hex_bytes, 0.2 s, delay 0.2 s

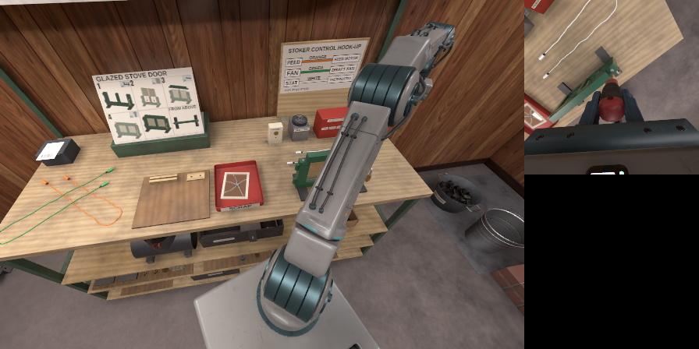R 444 425 626, 0 100 -1, 90 -1 -43, 31. Base. Head -28 50. Camera 779, 0 77 64, 100 0 0

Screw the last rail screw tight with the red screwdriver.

7F97F38048007F52B6CDF800800800800800
